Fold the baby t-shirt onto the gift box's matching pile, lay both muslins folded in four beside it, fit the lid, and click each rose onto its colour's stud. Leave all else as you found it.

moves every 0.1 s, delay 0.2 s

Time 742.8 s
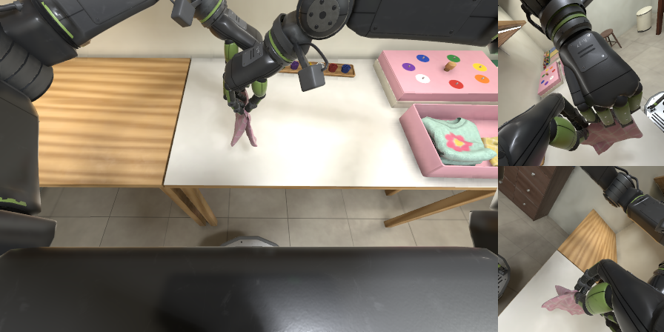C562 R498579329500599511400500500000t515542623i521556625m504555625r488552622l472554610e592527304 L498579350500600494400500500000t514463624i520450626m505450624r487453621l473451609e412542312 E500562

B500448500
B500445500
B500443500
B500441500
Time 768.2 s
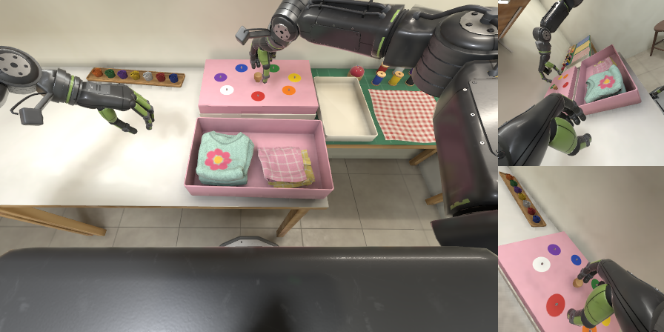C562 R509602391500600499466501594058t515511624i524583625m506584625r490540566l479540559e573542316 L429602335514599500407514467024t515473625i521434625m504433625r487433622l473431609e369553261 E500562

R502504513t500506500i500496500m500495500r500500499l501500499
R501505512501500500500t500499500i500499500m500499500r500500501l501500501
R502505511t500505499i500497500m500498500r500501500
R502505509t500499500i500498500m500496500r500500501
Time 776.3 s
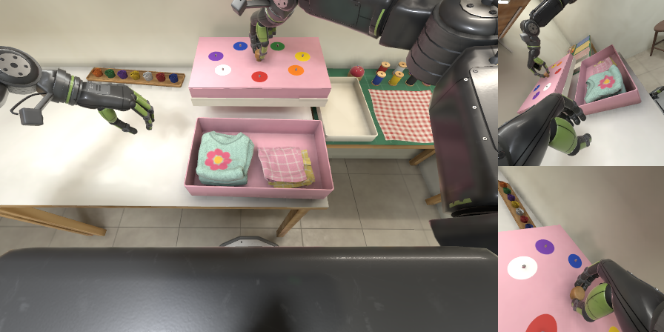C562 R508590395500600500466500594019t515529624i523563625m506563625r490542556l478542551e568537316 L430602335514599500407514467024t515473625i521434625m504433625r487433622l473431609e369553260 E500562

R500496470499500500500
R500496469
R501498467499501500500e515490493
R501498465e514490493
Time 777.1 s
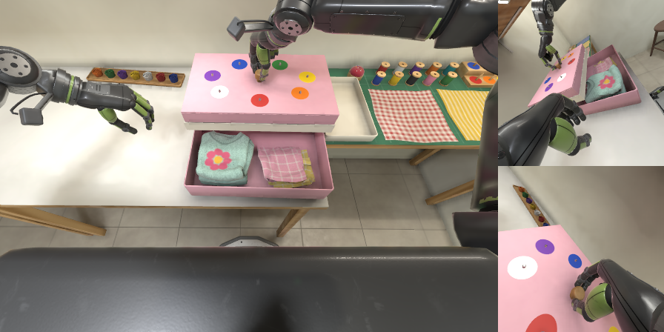C562 R508588369501600501467500594019t515529624i523563625m506563625r490542556l478542551e583529311 L429602335514599500407514467024t515473625i521434625m504433625r487433622l473431609e369553261 E500562

R501500464e508496495
R501501464e506497496
R500500466e505495496
R500501468
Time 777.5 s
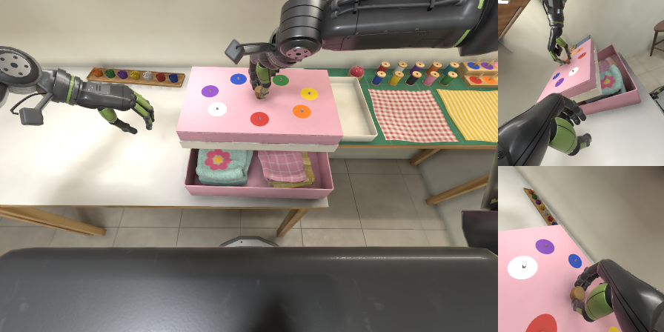C562 R507589353500600500467500595019t515529624i523563625m506563625r490542556l478542551e588527308 L429602335514599500407514467024t515473625i521434625m504433625r487433622l473431609e369553261 E500562

R501501471
R501501475
R501501478
R500501482
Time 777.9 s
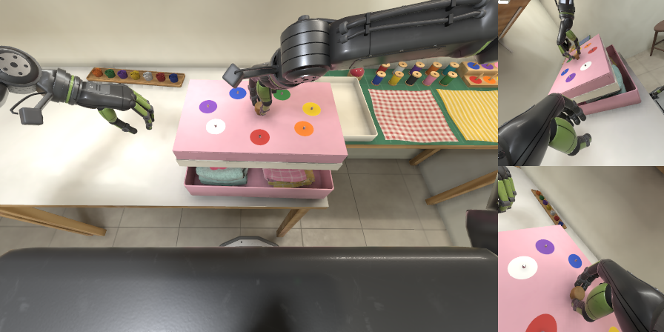C562 R507590341500600501467499595019t515529624i523563625m506563625r490542556l478542551e590525307 L429602335514599500407514467024t515473625i521434625m504433625r487433622l473431609e369553261 E500562

R500501485
R500500487499500500500
R501500488
R501500491
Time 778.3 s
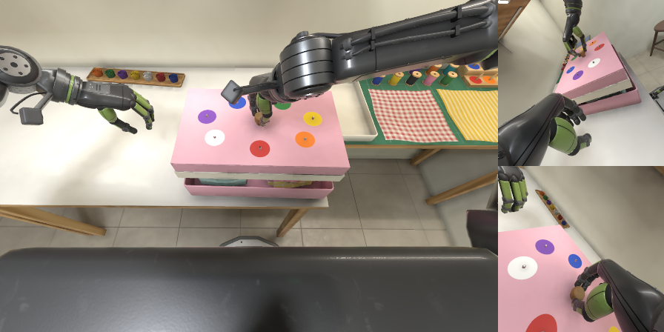C562 R507591334500600500467500595019t515529624i523563625m506563625r490542556l478542551e591526306 L429602335514599500407514466024t515473625i521434625m504433625r487433622l473431609e369553261 E500562

R501500492
R501500494
R501499495e498497500
Re498497500
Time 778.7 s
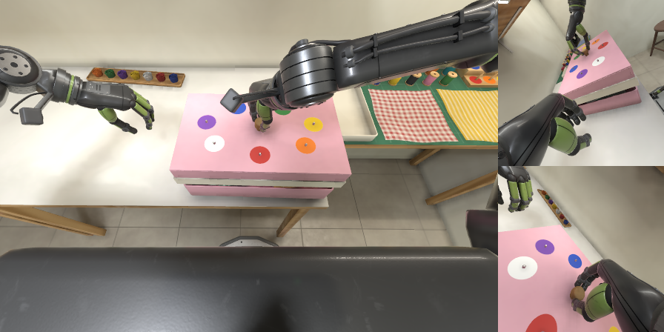C562 R507591330500600500468500595019t515529624i523563625m506563625r490542556l478542551e590526306 L429602335514599500407514466024t515473625i521434625m504433625r487433622l473431609e369553261 E500562

hold
R501499499
hold
R501499499
R501501498501500500500
R501503498
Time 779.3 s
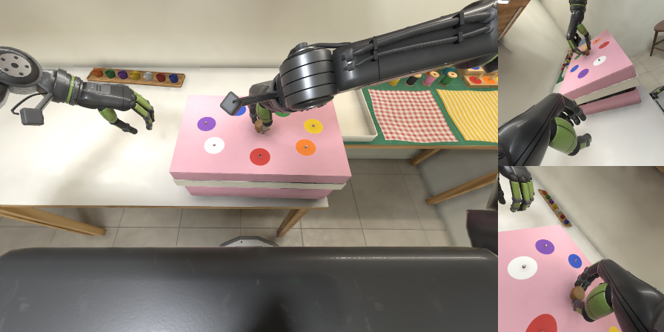C562 R507592329501600500468500595019t515529624i523563625m506563625r490542556l478542551e590525306 L429602335514599500407514466024t515473625i521434625m504433625r487433622l473431609e369553261 E500562

R502504498501500500500
R502505499
R501505499
R501504499
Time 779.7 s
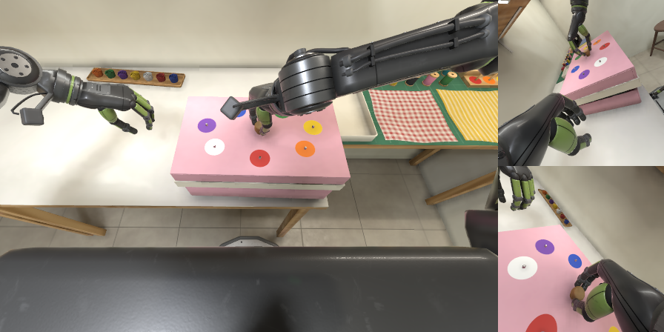C562 R507593329501600501467499595019t515529624i523563625m506563625r490542556l478542551e590526307 L429602335514599500407514467024t515473625i521434625m504433625r487433622l473431609e369553261 E500562

R501504499
R501504499
R501504498
R501504499
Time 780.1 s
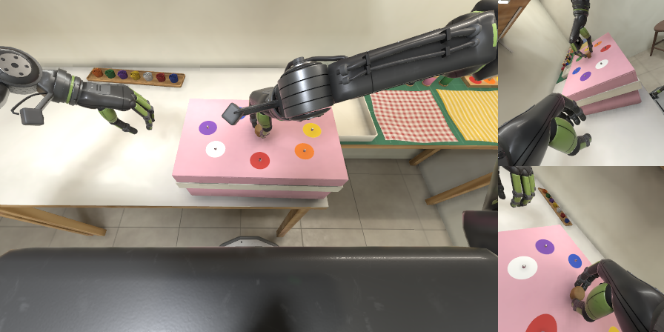C562 R507596329501600501468499595019t515529624i523563625m506563625r490542556l478542551e590528307 L429602335514599500407514467024t515473625i521434625m504433625r487433622l473431609e369553261 E500562

R501504499
R501504499
R501505498
R501505499e498501501
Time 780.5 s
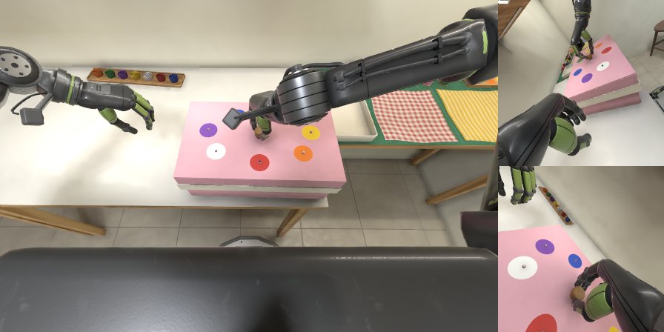C562 R507598329501600501468499595019t515529624i523563625m506563625r490542556l478542551e590530308 L429602335514599500407514467024t515473625i521434625m504433625r487433622l473431609e369553261 E500562

R501504499
R501503499
R501504498
R501505499
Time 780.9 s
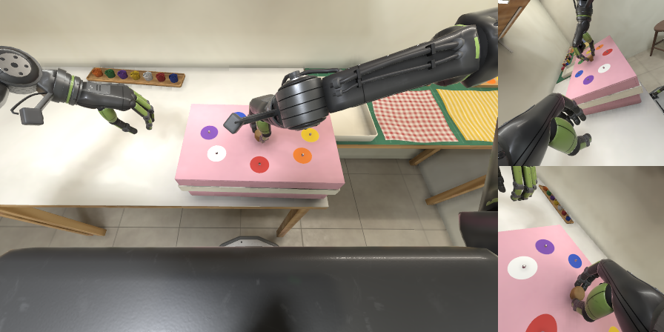C562 R507601329501600501468499595019t515529624i523563625m506563625r490542556l478542551e589531308 L429602335514599500407514466024t515473625i521434625m504433625r487433622l473431609e369553261 E500562

R501505499
R501498499
hold
hold
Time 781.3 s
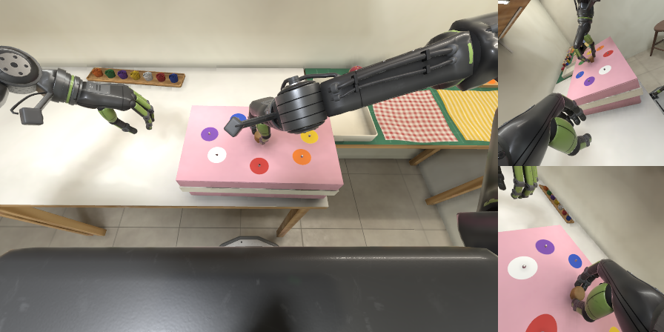C562 R507602329500600502468498595019t515529624i523563625m506563625r490542556l478542551e589532309 L429602335514599500407514466024t515473625i521434625m504433625r487433622l473431609e369553261 E500562

hold
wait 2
R501499499
R501502499
R501505500
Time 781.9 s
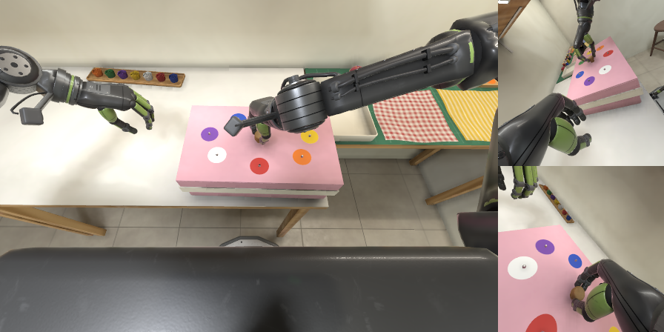C562 R507602329501600501468499595019t515529624i523563625m506563625r490542556l478542551e589532309 L429602335514599500407514467024t515473625i521434625m504433625r487433622l473431609e369553261 E500562

R501506500
R501506499
hold
hold
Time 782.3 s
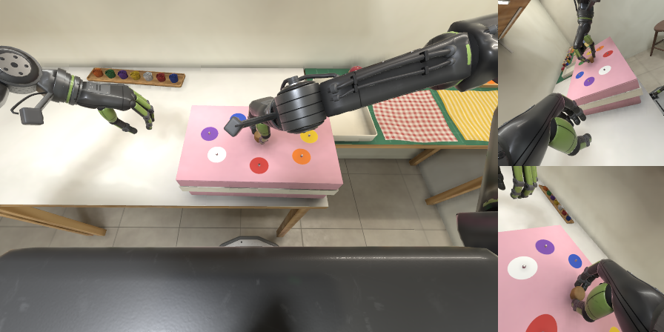C562 R507602330500600502468498595019t515529624i523563625m506563625r490542556l478542551e589533310 L429602335514599501407514466024t515473625i521434625m504433625r487433622l473431609e369553262 E500562

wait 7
R501506499t505533486i498483494m499485494r500501499
R501509499t505537483i498481492m499483492
R502510499
R502511499t505538482m500483492
hold
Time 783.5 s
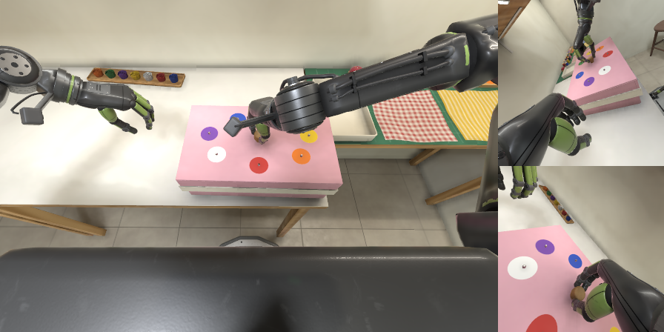C562 R507603330500600502468498595018t515529624i525562625m506563624r490543556l478542551e589533310 L429602335514599501407514467024t515473625i521434625m504433625r487433622l473431609e369553262 E500562

R502512499499500500500
hold
hold
hold
hold
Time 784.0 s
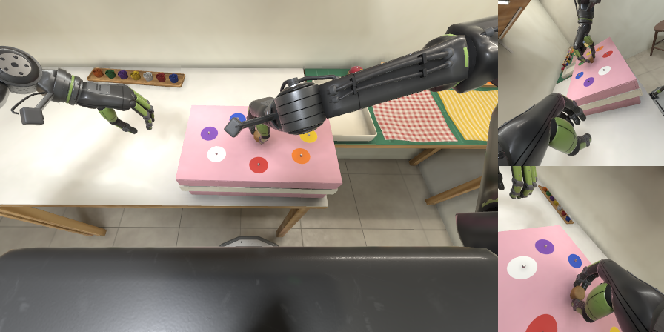C562 R507603330500600503468497595018t515530624i526562625m507563624r490543556l478542551e589533310 L429601335514599501407514467024t515473625i521434625m504433625r487433622l473431609e369553262 E500562

hold
R501513498
hold
R502512499
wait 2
R501504500499500500500
R501507499
R501507499
Rt503529488i496486495m499486494
R502506498499500499500t501510498i498495499m499495499
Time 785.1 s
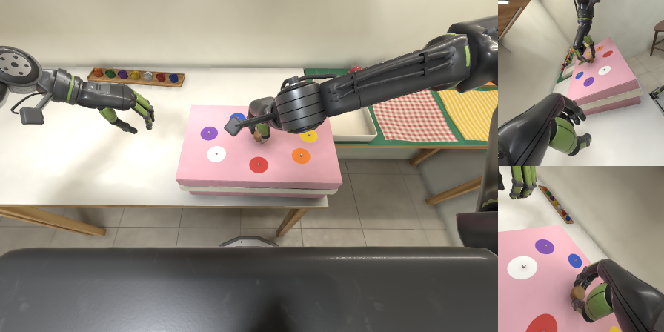C562 R507603330500600502468498595018t515530623i526562625m507563625r490543556l478542551e589533310 L429602335514599500407514467024t515473625i521434625m504433625r487433622l473431609e369553262 E500562

Rt500499500i500501500m500501500
Rt500497500i501503500m500503500
R502506498t500496500i501504500m501505500
Rt500490500i500510500m500510500r500498504l500498504
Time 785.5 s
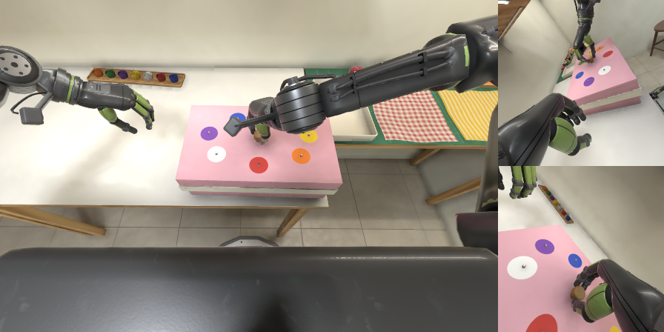C562 R507603330500600502468498595021t515528624i526564625m507565625r490543556l478542551e589533309 L429602335514599500407514466024t515473625i521434625m504433625r487433622l473431609e369553261 E500562

Ri498510500r500499504l500499503
Rt500495500i498506500m499505500r500498507l501498506
Ri498501500m499500500l501500503
Rr500500504l500500503
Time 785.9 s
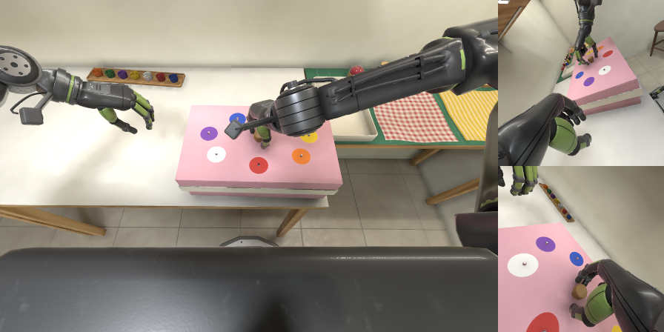C562 R507604329500600501468499595041t515519624i525574625m507575625r490541559l478540554e589534309 L429602335514599500407514467024t515473625i521434625m504433625r487433622l473431609e369553261 E500562

Rr500500502l500500502
Rr500500502
hold
Rr500500501l501500501
Rr500500501
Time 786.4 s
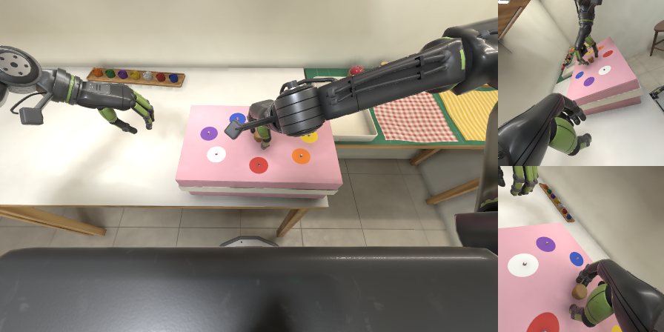C562 R507604329501600501468499595040t515519624i524574625m506574625r490540565l478539558e589534309 L429602335514599500407514466024t515473625i521434625m504433625r487433622l473431609e369553261 E500562

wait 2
R501498499m500501500
R501496499
R501495499i500501500
R500495499
R500495499
